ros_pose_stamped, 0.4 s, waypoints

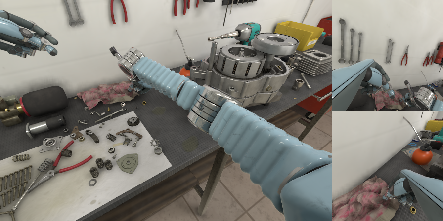R 768 -84 928, 25 61 -75, 56 -72 -41, 0, tips 18 82 125, 18 96 128, 7 70 80, -9 62 60, -22 62 52. L 597 104 1208, 10 -76 -64, -99 -6 -9, 16, tips 17 -60 127, 16 -116 127, 7 -69 82, -9 -63 72, -20 -61 63. Head -19 41. Camera 126 -27 1357, 71 -24 -66, -32 -95 0
right_pose: {position: {x: 0.7684, y: -0.0836, z: 0.9284}, orientation: {x: -0.903, y: -0.242, z: -0.214, w: 0.282}}
right_gripper: {position: 0.0000}
right_thumb: {thumb_x: 0.0180, thumb_y: 0.0821, thumb_z: 0.1254}
right_index: {index_x: 0.0178, index_y: 0.0956, index_z: 0.1277}
right_middle: {middle_x: 0.0066, middle_y: 0.0705, middle_z: 0.0799}
right_ring: {ring_x: -0.0095, ring_y: 0.0619, ring_z: 0.0601}
right_little: {little_x: -0.0215, little_y: 0.0615, little_z: 0.0522}
left_pose: {position: {x: 0.5966, y: 0.1038, z: 1.2080}, orientation: {x: 0.647, y: -0.634, z: 0.334, w: 0.259}}
left_gripper: {position: 0.0157}
left_thumb: {thumb_x: 0.0168, thumb_y: -0.0604, thumb_z: 0.1275}
left_index: {index_x: 0.0163, index_y: -0.1159, index_z: 0.1272}
left_middle: {middle_x: 0.0066, middle_y: -0.0692, middle_z: 0.0815}
left_ring: {ring_x: -0.0094, ring_y: -0.0631, ring_z: 0.0720}
left_little: {little_x: -0.0205, little_y: -0.0606, little_z: 0.0630}
head: {pan: -0.325, tilt: 0.721}

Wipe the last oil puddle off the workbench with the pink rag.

right_pose: {position: {x: 0.7704, y: -0.0878, z: 0.9302}, orientation: {x: -0.903, y: -0.241, z: -0.215, w: 0.282}}
right_thumb: {thumb_x: 0.0180, thumb_y: 0.1016, thumb_z: 0.1166}
right_index: {index_x: 0.0227, index_y: 0.0704, index_z: 0.1177}
right_middle: {middle_x: 0.0075, middle_y: 0.0694, middle_z: 0.0766}
right_ring: {ring_x: -0.0095, ring_y: 0.0639, ring_z: 0.0581}
right_little: {little_x: -0.0211, little_y: 0.0622, little_z: 0.0510}
left_pose: {position: {x: 0.5966, y: 0.1036, z: 1.2081}, orientation: {x: 0.647, y: -0.634, z: 0.334, w: 0.259}}
left_gripper: {position: 0.0142}
left_thumb: {thumb_x: 0.0158, thumb_y: -0.0617, thumb_z: 0.1273}
left_index: {index_x: 0.0163, index_y: -0.1156, index_z: 0.1272}
left_middle: {middle_x: 0.0068, middle_y: -0.0684, middle_z: 0.0817}
left_ring: {ring_x: -0.0096, ring_y: -0.0631, ring_z: 0.0720}
left_little: {little_x: -0.0198, little_y: -0.0609, little_z: 0.0623}
